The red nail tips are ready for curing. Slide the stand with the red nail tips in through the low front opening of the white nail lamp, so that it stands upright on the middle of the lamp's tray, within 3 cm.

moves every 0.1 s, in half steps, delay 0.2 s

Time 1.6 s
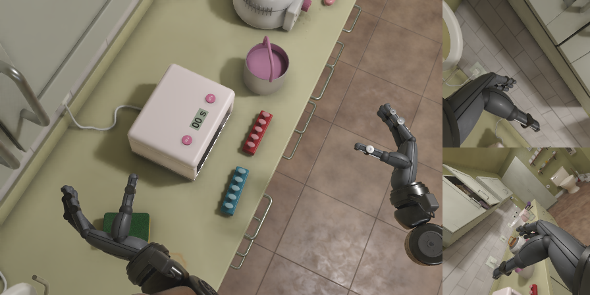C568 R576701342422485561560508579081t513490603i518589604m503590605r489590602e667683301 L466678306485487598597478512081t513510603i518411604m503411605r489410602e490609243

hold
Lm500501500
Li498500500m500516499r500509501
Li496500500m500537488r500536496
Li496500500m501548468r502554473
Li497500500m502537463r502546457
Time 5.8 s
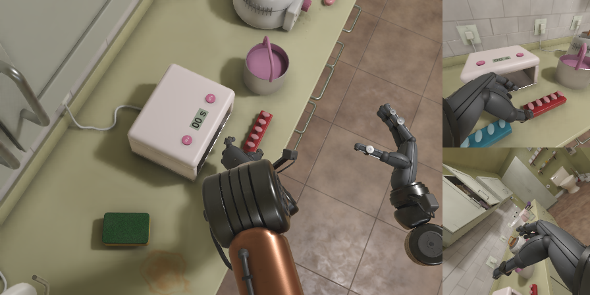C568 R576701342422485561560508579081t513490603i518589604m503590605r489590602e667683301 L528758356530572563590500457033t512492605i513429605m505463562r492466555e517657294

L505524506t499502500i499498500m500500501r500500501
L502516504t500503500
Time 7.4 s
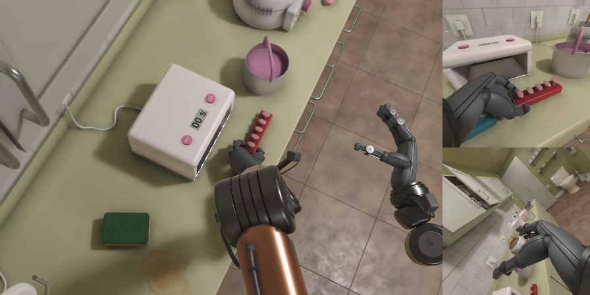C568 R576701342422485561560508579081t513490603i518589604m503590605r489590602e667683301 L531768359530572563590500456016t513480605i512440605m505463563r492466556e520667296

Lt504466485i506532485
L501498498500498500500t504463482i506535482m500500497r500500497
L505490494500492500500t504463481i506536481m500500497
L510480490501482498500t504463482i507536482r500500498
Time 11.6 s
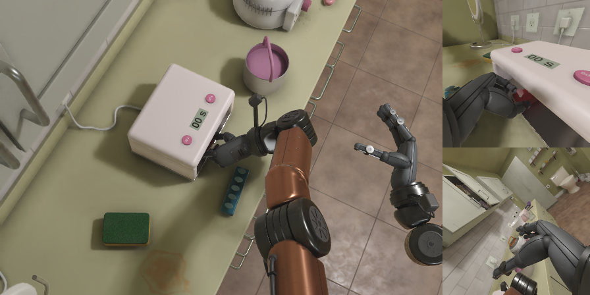C568 R576701342422485561560508579081t513490603i518589604m503590605r489590602e667683301 L506766361446568549567499574012t517477604i512442605m505462553r492464547e538697293

Lt500501500i500499500
Lt500503500i499497500
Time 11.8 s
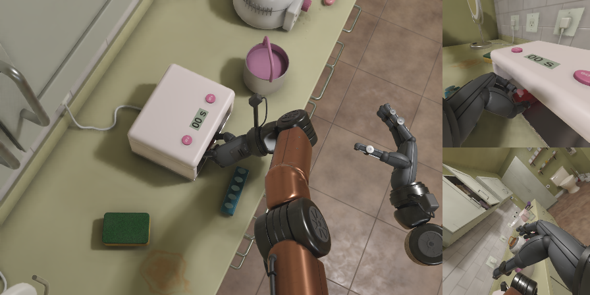C568 R576701342422485561560508579081t513490603i518589604m503590605r489590602e667683301 L506766361446568549567499574012t517477604i512442605m505462553r491464547e538697293

Lt501504499i500495500
Lt498517500i500485500m500501504r500501504
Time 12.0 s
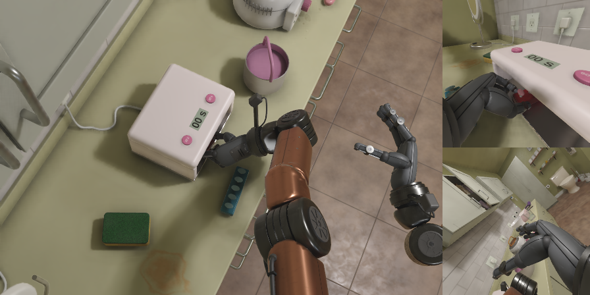C568 R576701342422485561560508579081t513490603i518589604m503590605r489590602e667683301 L506766361446568549567499574014t517479605i513441605m505462553r492464547e538697293

Lt497515500m500501506r500502505
Lt496511500i500493500m500501506r500502506
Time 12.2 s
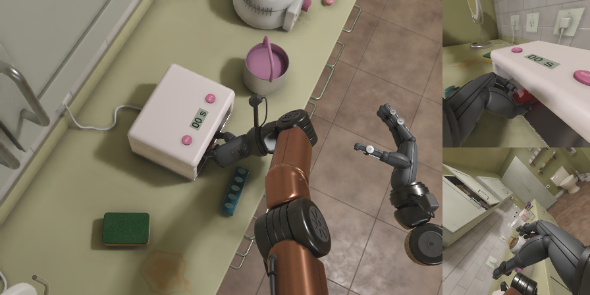C568 R576701342422485561560508579081t513490603i518589604m503590605r489590602e667683301 L506766361446568549567499574018t517480604i512438605m505462553r492464547e538697293

Lt497503500m500500505r500501505
Lm500500504
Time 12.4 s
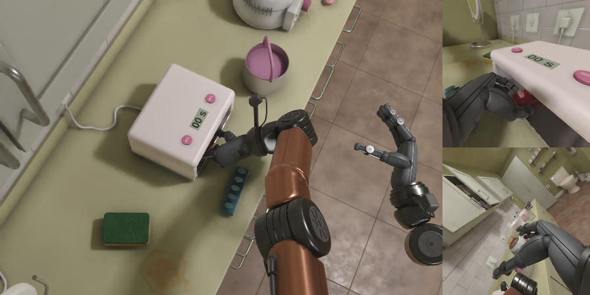C568 R576701342422485561560508579081t513490603i518589604m503590605r489590602e667683301 L506766361446568549567499574032t516491605i512428605m505463556r492465550e538697293

Lr500500502
L500500500
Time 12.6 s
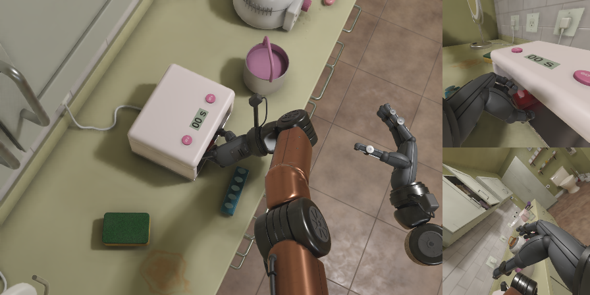C568 R576701342422485561560508579081t513490603i518589604m503590605r489590602e667683301 L506766361446568549567499574036t514494604i512427605m505464559r492466553e538697293

Lr500500501e497510498
hold
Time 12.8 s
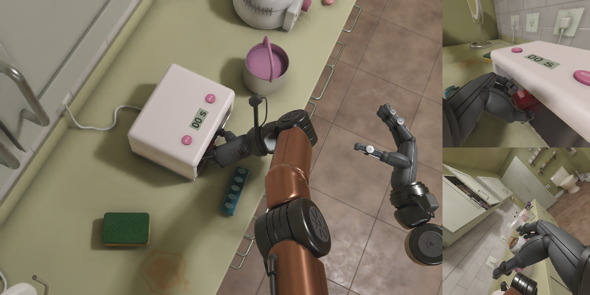C568 R576701342422485561560508579081t513490603i518589604m503590605r489590602e667683301 L506766361446568549567499574036t513494605i512428605m505464562r492466554e538697293

Le492510497
L506498492
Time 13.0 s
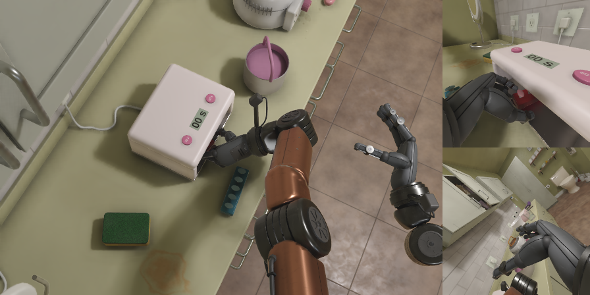C568 R576701342422485561560508579081t513490603i518589604m503590605r489590602e667683301 L507766361446568550567499574036t513494605i512428605m505463562r492466555e538697293

L520490477
L537474468
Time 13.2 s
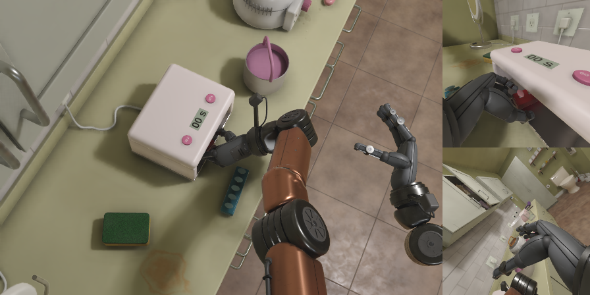C568 R576701342422485561560508579081t513490603i518589604m503590605r489590602e667683301 L507766361446568550567499574036t513494605i512428605m505463562r492466555e537698293

L549456459e456446511
L556442457e464446510
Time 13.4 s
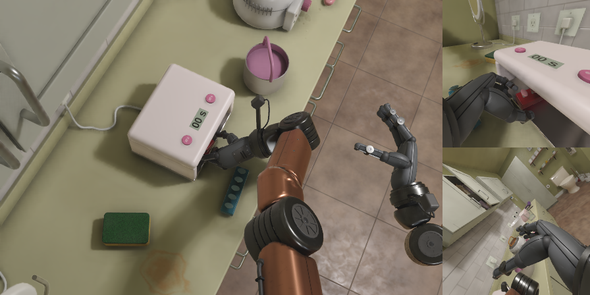C568 R576701342422485561560508579081t513490603i518589604m503590605r489590602e667683301 L509765359446568550567499574036t513494605i512428605m505463562r492466555e533695294

L560438458e478452509
L559442462497498500500e488466503
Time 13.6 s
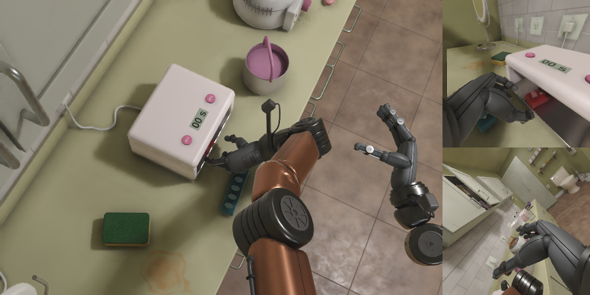C568 R576701342422485561560508579081t513490603i518589604m503590605r489590602e667683301 L514761354446568550568499574036t513494605i512428605m505463562r492466555e528689295

L552452469
L537468478
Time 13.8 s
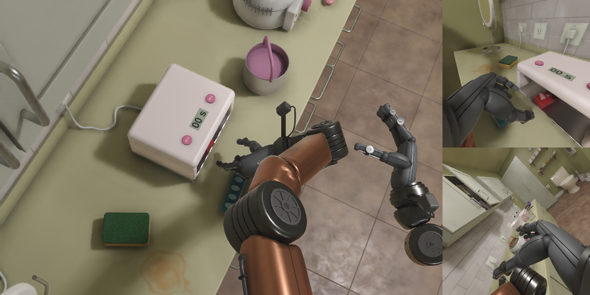C568 R576701342422485561560508579081t513490603i518589604m503590605r489590602e667683301 L520754350447568550568499574036t513494605i512428605m505463562r492466555e525683296

L519484489500500500500e502496501
Le494506498
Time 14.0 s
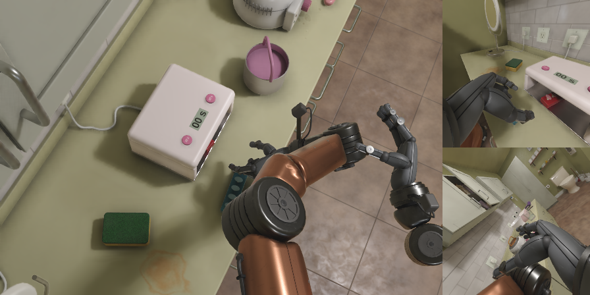C568 R576701342422485561560508579081t513490603i518589604m503590605r489590602e667683301 L526748346446568549567500574036t513494605i512428605m505463562r492466555e524680296

hold
hold
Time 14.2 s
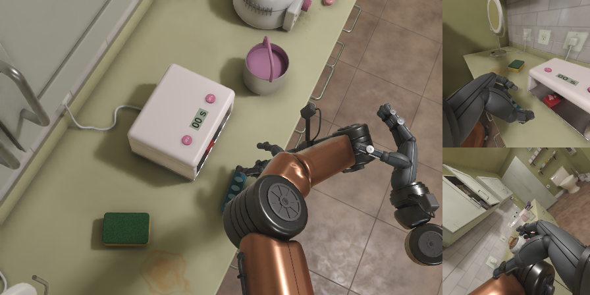C568 R577701342422485561560508579081t513490603i518589604m503590605r489590602e667683301 L529746345446568549567500574036t513494605i512428605m505463562r492466555e525680296

hold
hold
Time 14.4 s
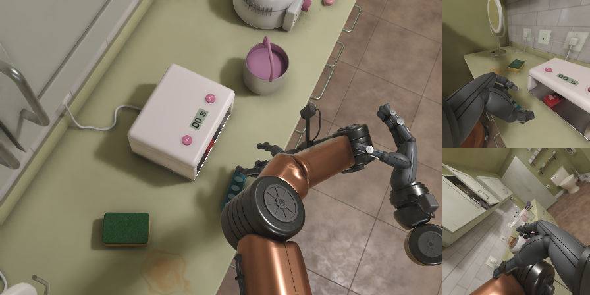C568 R576701342422485561560508579081t513490603i518589604m503590605r489590602e667684301 L528746345446568549567500574036t513494605i512428605m505463562r492466555e524680296

hold
L500500500
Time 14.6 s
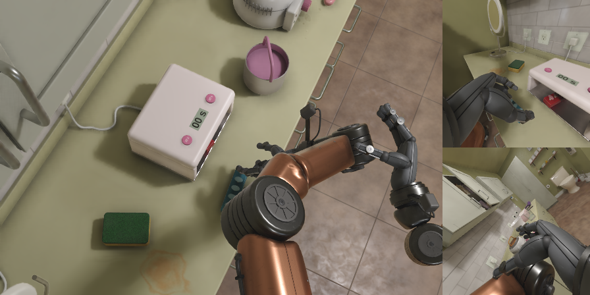C568 R576701342422485561560508579081t513490603i518589604m503590605r489590602e667684301 L528746345446568549567500574036t513494605i512428605m505463562r492466555e524680296

hold
hold
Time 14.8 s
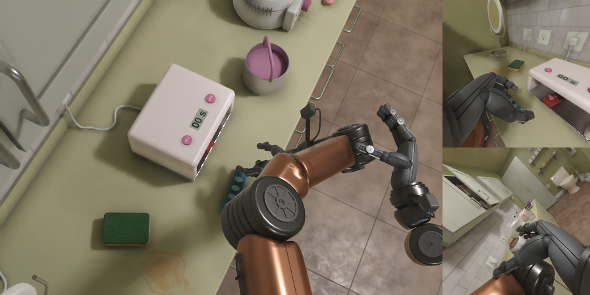C568 R576701342422485561560508579081t513490603i518589604m503590605r489590602e667684301 L528746345446568549567500574036t513494605i512428605m505463562r492466555e524680296

hold
hold
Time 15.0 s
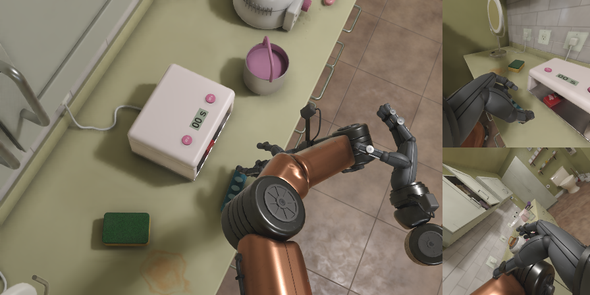C568 R576701342422485561560508579081t513490603i518589604m503590605r489590602e667684301 L528746345446568549567500574036t513494605i512428605m505463562r492466555e524680296

hold
hold
